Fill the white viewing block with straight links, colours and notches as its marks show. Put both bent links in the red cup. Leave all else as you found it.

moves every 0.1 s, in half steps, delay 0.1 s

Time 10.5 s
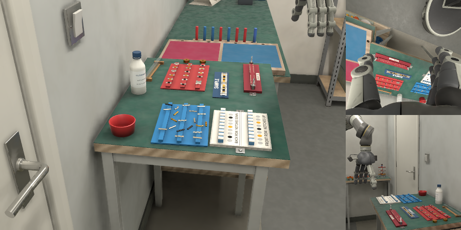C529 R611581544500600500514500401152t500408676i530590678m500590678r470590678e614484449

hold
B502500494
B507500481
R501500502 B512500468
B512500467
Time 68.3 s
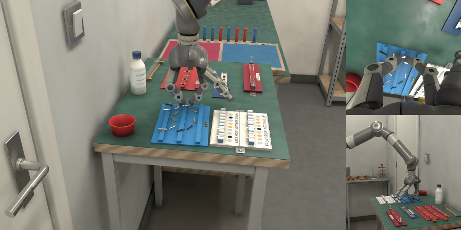C529 R510626495500600500600500507003t500486676i530625656m500513678r470625657e553495431

Rt500505500m500496500
Rt500501500m500500501
Rt500503499i500498502m500495498r500498502
Rt500504497i500495505m500492496r500495504
Ri500493506r500493506
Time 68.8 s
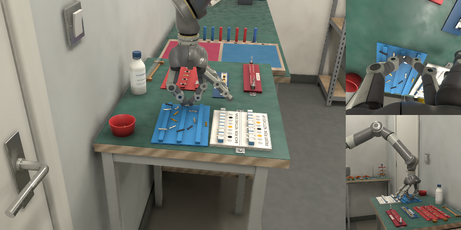C529 R510626495500600500600500507001t500488676i530624657m500512679r470624657e553495431

Rt500504498i500492506r500492506
R500498500i500492506r500492506
R502482499i500492506r500492506
R510468497500502500500i500492505r500492505
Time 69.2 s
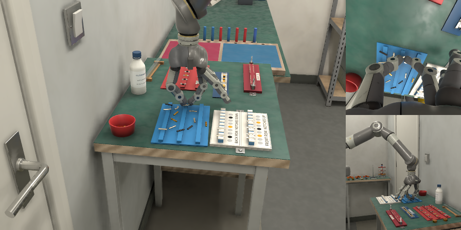C529 R510625495500600500600500507001t500487676i530615665m500511678r470614665e554494430

R539466484500506500500i500492505r500492505
R572476472500510500500i500492505r500492505
R591486466500512500500i500492504
R600496461499514498500i500494503r500494503
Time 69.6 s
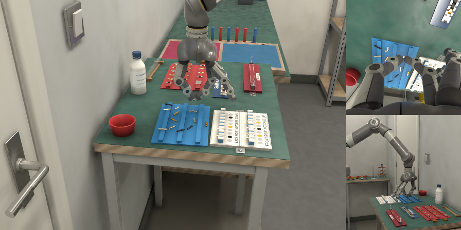C529 R521619491499600500600501502001t500487676i530605671m500511678r470605671e560483426

R602500461499516498500
R601500462499516498500
R596502463499514498500e538458498
R587504466499512498500
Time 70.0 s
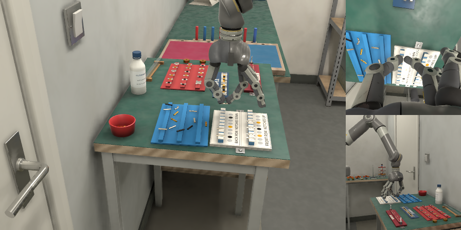C529 R544619482499600500599501490001t500487676i530600673m500511678r470600673e569473424

R565510476499508498500
R542514485499506498500
R518510492
hold
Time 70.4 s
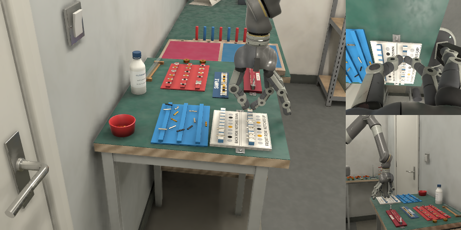C529 R556621477500600500599500484001t500487676i530600673m500511678r470600673e572470425

R500500500
R500500500
hold
R499508494
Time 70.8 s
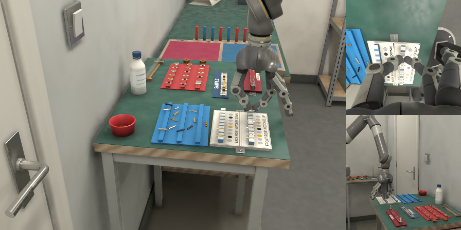C529 R556621477500600500599500484001t500487676i530600673m500511678r470600673e572470425

R499516491
R499514494
R499508498
R500504500
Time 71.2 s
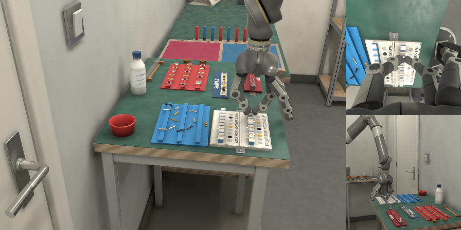C529 R556624476500600500599500484001t500487676i530600673m500511678r470600673e570471425

hold
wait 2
Rt500503498i500506497m500496498r500506497
Rt500499499i500517490m500500499r500513493
Rt500497500i500519487m500503500r500521486
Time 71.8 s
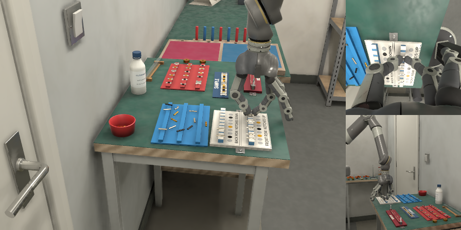C529 R556624476500600500599500484001t500487676i530607670m500511678r470606670e570471426

Rt500496500i500517488r500516489
Ri500510492m500503501r500512491
Ri500506495r500506495
hold
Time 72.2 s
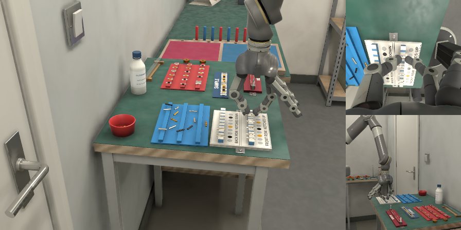C529 R556624476500600500599500484007t500483676i530624658m500514678r470624658e570471426

R500498500
R497486499
R489474497
R464476491
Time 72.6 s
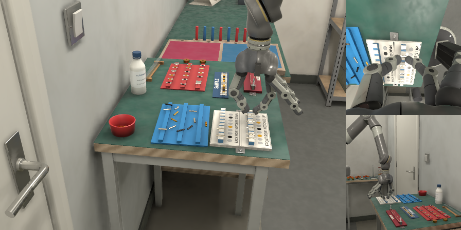C529 R555621476500600500599500484008t500483676i530625657m500514678r470624657e571470424

R437484483
R418492478
R407498475
R404500475
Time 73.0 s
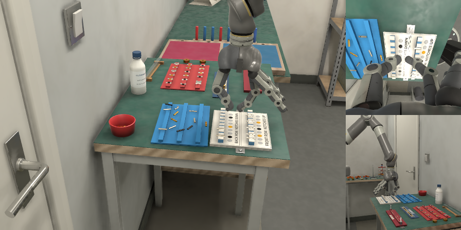C529 R538619471500600500599500484008t500483676i530625657m500514678r470624657e566474415

R404500475
R405500476
R407500475
R406500474
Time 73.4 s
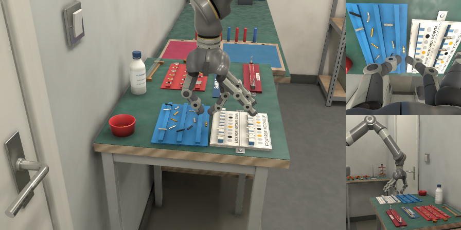C529 R517619466501600500599499484008t500483676i530625657m500514678r470624657e559482408

R406500474
R412500477
R423500480
R443502485e486524499
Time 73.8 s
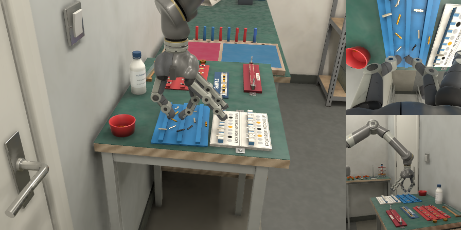C529 R498619461501600500599499484008t500483676i530625657m500514678r470624657e553490404

R462502490
R480500498
hold
hold
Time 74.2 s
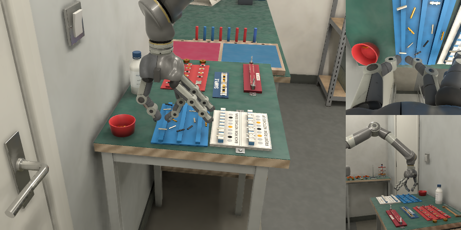C529 R493620459500600500599500484008t500483676i530625657m500514678r470624657e551493405

hold
R502514499
R502526499
R501526502
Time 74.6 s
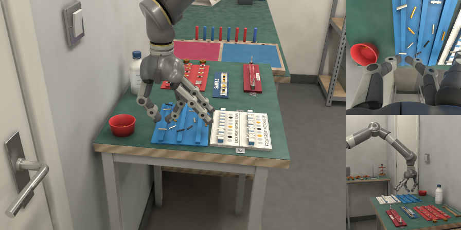C529 R493622459500600500599500484008t500483676i530625657m500514678r470624657e551494405

R500520500
R502516499
R500510500
hold
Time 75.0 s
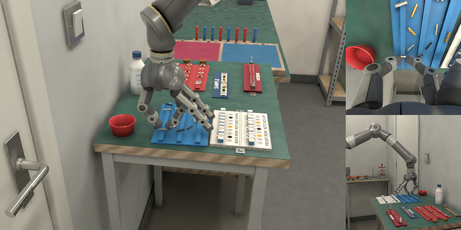C529 R493626459500600500599500484008t500483676i530625657m500514678r470624657e549496405

hold
hold
R500500500t500505500m500495500
hold
Rm500495500
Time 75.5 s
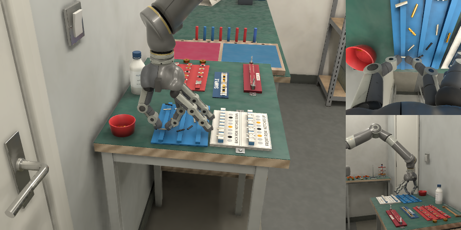C529 R493626459500600500599500484002t500486676i530625657m500511678r470624657e549496406

Rt500505500m500495500
Rt500501499i500499501m500497498
Rt500504498i500495505m500493496r500495504
Ri500493506m500492496r500493506
Ri500493506r500492506
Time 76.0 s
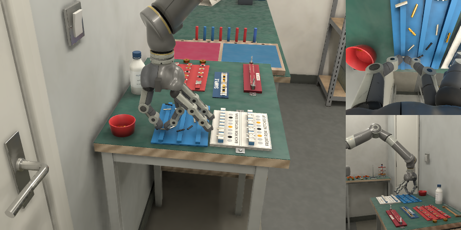C529 R493626459500600500599500484001t500486676i530622659m500510678r470622659e549496406

Ri500492506r500492506
Ri500492506r500492506
Ri500492506r500492505
R500492500i500492505r500492505
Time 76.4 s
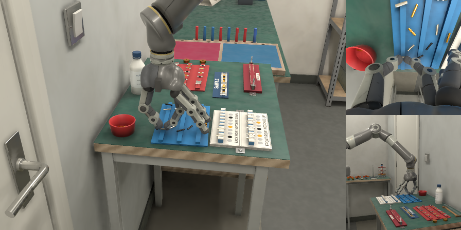C529 R493626459500600500599500484001t500486676i530613666m500510678r470612666e549496406

R502478499r500492505
R519468501
R546470503i500496502r500494504
R571478507i500495503
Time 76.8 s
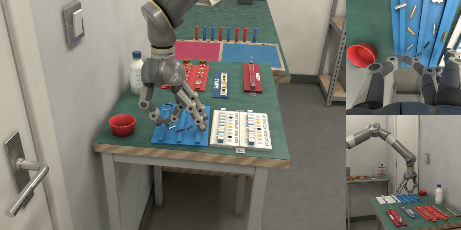C529 R496621459500600500599500484001t500486676i530606671m500510678r470604672e553490405

R588490509
R595498507
R597500508
R592500507
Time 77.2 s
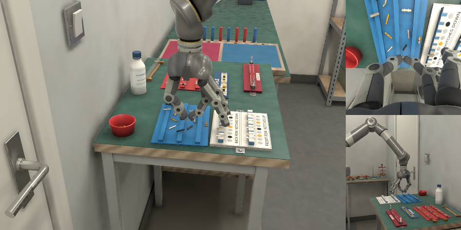C529 R515619461499600500599501484001t500486676i530601674m500510678r470601674e560480406

R585502506
R568506505
R546512503e510488517
R524512502
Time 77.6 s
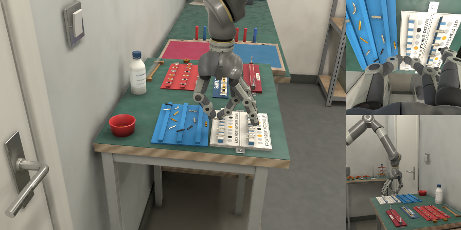C529 R532620462499600500599501484001t500486676i530601674m500510678r470601674e565474410

R508506502
hold
R500500500
hold
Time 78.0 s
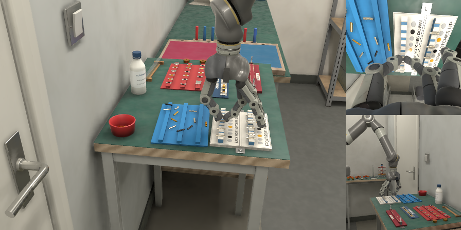C529 R534621463500600500599500484001t500486676i530601674m500510678r470601674e565474410

R501504497
R499512491
R499516491
R500512496
R500506500
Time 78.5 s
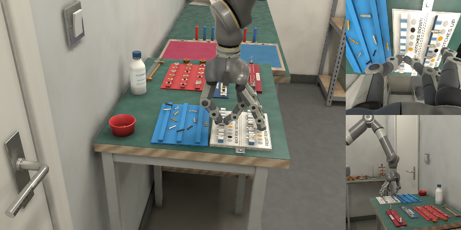C529 R534624461500600500599500484001t500486676i530601674m500510678r470601674e564476410

hold
hold
hold
Rt500503498i500506496m500495498r500506496
Rt500500499i500515491m500500499r500516490
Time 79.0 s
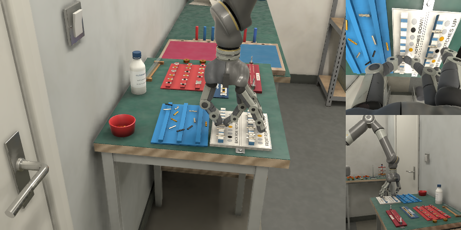C529 R534624461500600500599500484001t500486676i530602673m500510678r470601673e564476410

Rt500498500i500516489m500504500r500519488
Rt500497500i500515489m500505500r500518487
Ri500506495
Ri500507495m500502500
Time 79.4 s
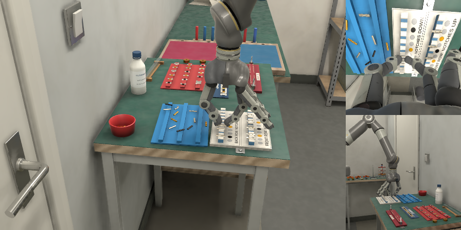C529 R534624461500600500599500484007t500484676i530618663m500514678r470623659e564476410

Ri500505496r500502498
R500498500i500505495
R497486502
R488474507500498500500
